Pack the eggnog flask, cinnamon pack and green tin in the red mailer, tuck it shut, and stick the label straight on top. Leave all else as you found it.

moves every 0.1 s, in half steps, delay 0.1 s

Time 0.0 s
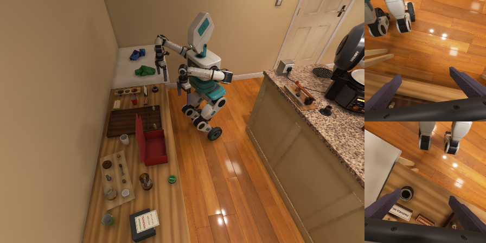C547 R446727603500600500552500414128e442672677 L497727522500600500552500414128e571673516

hold
L490502505
L475504514499502502497
L452506530499506504500
L427510543500510506500
L409514553500514506500e427482522
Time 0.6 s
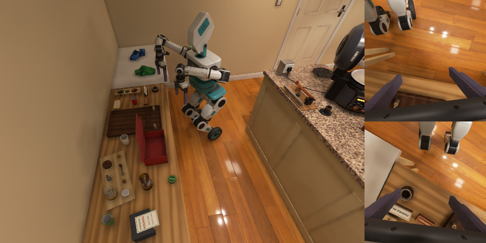C547 R447727603500600500552500414128e442672677 L489728527498600500549501413125e566671517

L402514557500516508495e421484529
L399514558497516510500e420492531
L399514558497516512500e420498531
L399512558499518512500e423500536
L399512558499518512497e424506538
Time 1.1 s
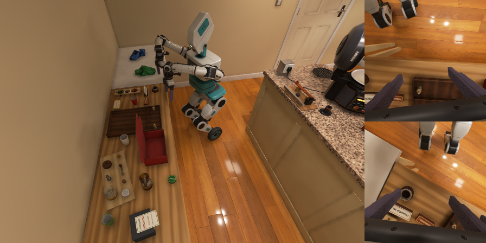C547 R447727603500600500552500414128e442672676 L459733544490599499533503406120e539668527

L398514557497518512500e422510544
L398514557497518512500e423514550
L398514557497516512500e425520555
L398516555497516512500e426526560
L401524552495516511500e429532563
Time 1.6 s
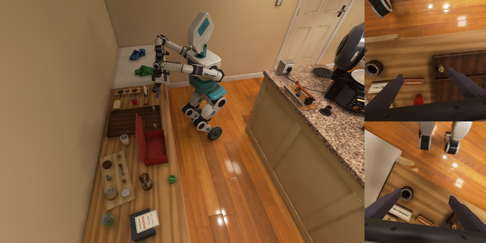C547 R447727603500600500552500414128e442672676 L434736559482598499519502402117e521672538

L406536549495514511500e433542564
L420548539497512510500e442548554
L437558523498508508500e455548541
L457556510498504506500
L474548505
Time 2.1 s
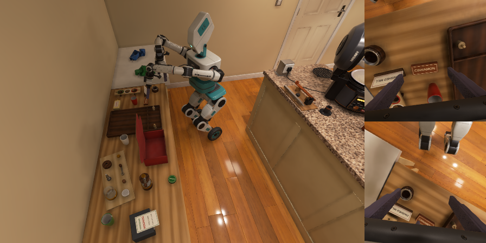C547 R446727603500600500552500414128e442672676 L412750570475597499507501400117e502686555

L485532500
L494518498
hold
L499502498
hold
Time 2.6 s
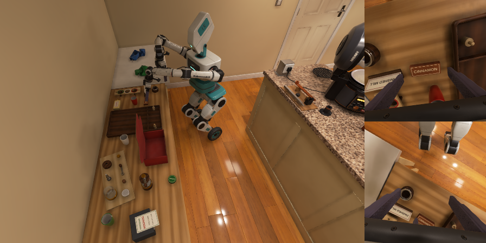C547 R447727603500600500552500414128e442672677 L410755570474597498507500400117e501689556

L500500500
hold
L498504499
L496514499
L494530500
L489542501
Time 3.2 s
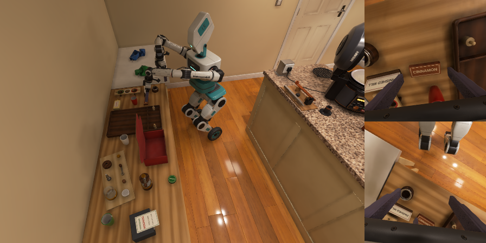C547 R447727603500600500552500414128e442672677 L409757570474597498507500400117e501690556

L487546500
L488542499500500500478
L490530497
L494520500
L498512501
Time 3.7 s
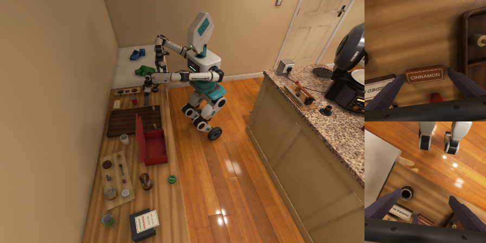C547 R446727603500600500552500414128e442672677 L406768569474597499507500400117e498698558

hold
hold
hold
L500490500
L502474499e503478503
L508448500
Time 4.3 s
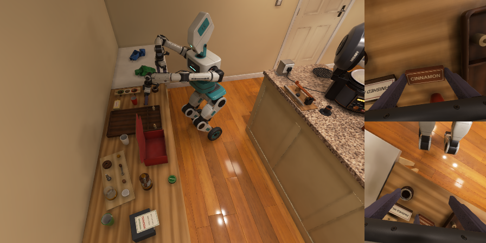C547 R446727603500600500552500414128e442672677 L406767570474597498507500400098e498698559

L514426502
L524408497
L536402492500498500500
L556412481501492498500e547430462
L574428474501486498500
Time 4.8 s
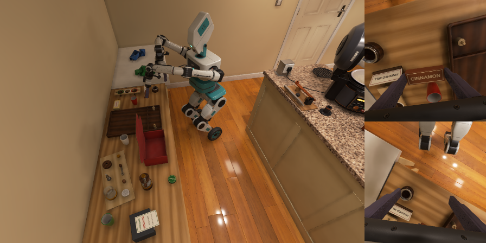C547 R446727603500600500552500414128e442672677 L413745568474596498509500400098e503685555

L591448466501482498500
L603464464501480498500
L608474459501478496500e588452441
L608478459501478496500e590458449
L608480459501478498500e593468454
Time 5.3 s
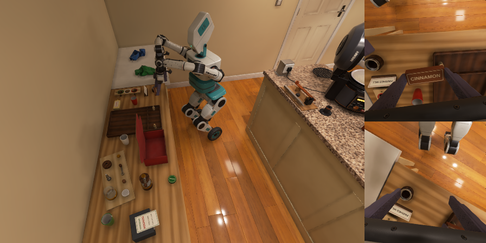C547 R447727603500600500552500414128e442672677 L440733558475597493527500404098e525668538

L608480459501476498500
L609478457501476498500
L609478457501478498500
L608480459501482498500e596496472
L601480461499486498500
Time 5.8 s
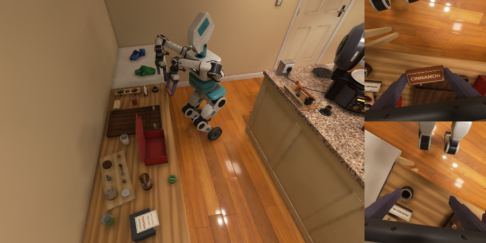C547 R447727603500600500552500414128e442672677 L469726547476596488546501411098e552662526

L582484470499492498500
L559490478501496496500
L531496486
L511498493501498498500
hold
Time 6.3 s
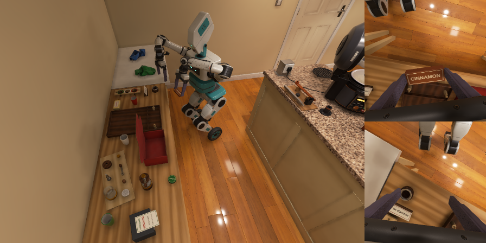C547 R447727603500600500552500414128e442672677 L486723541478597487551500414098e570665521

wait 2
R500498500 L500498500
R500488500e500490500 L500490500e501486502
R500476500e500476500 L500476500e501472502
R500466500e500464500 L499464502e499462502
R500456500e500458500 L500456500e499458502
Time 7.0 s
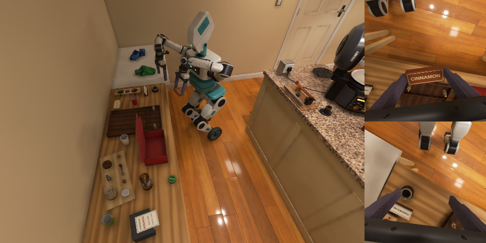C547 R446724603500600500552500414128e442670676 L486720541478597487552500414098e570662521

R500446500e502454499 L500448500e499456502
R500452500e502456499 L500452500e499458502
R500460500e500460500 L500458500e500460500
R500462500e498462499 L500462500e500460500
R500460500e500460500 L500460500e500460500
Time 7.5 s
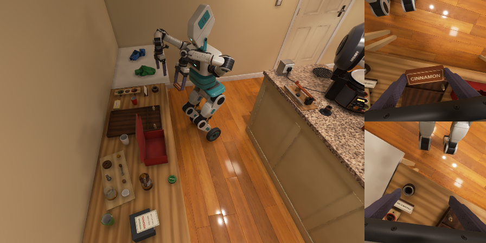C547 R447711602500600500552500414128e443658676 L486707541478597487551500414098e570650522

R500460500e500460500 L500460500e500460500
R500462500e499460502 L500462500e500460500
R500464500e499460502 L500464500e500460500
R499460502e500460500 L500460500e500460500
R500458500e500460500 L500458500e500460500
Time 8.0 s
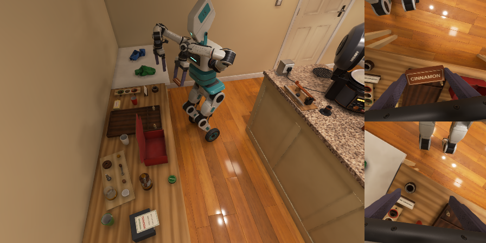C547 R447700602500600500552500414128e443647676 L486696541478597487552500414098e570639522

R500460500e500460500 L500460500e500460500
R500462500e500460500 L500460500e500460500
R500462500e500460500 L500460500e500460500
R500464500e498462499 L500464500e501460498
R500472500e498464501 L500472500e501462498
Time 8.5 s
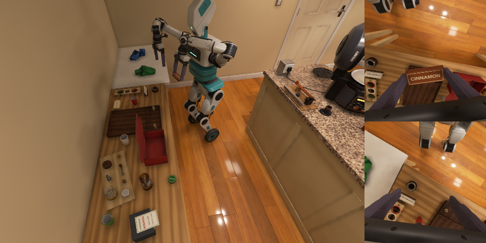C547 R447689603500600500552500414128e443635676 L486685541478597487552500414098e570628522

R500484500e498476501 L500484500e501476498
R500494500
hold
hold
hold
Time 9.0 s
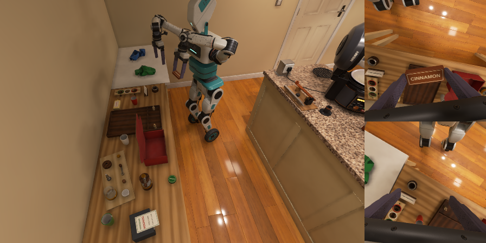C547 R446685603500600500552500414128e442630677 L486681541478597487552500414098e570622521

hold
B500500502
B502500508
B505500517
B508500528
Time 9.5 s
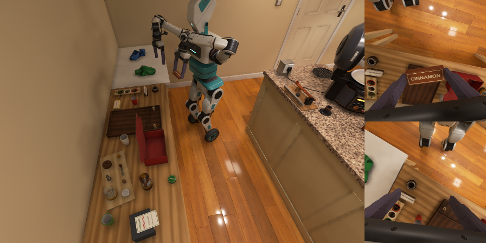C547 R447685601500600500553500415128e442630675 L487681540478597486553500415098e571622521

R499500498 L501500498 B511500538
B514501547
R501500498 L501500498 B516501554
B518501561
L502500499 B519501567
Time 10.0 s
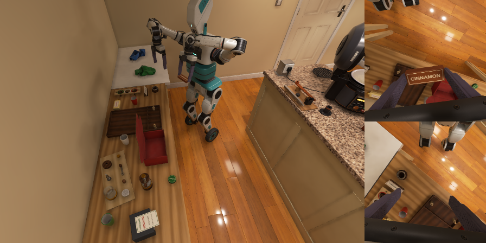C547 R449685579500600500567500426128e432630654 L500681526481597483567500426098e584622522

B521501572
R502500499 B522502576
B522502578
B522502578
B522501577
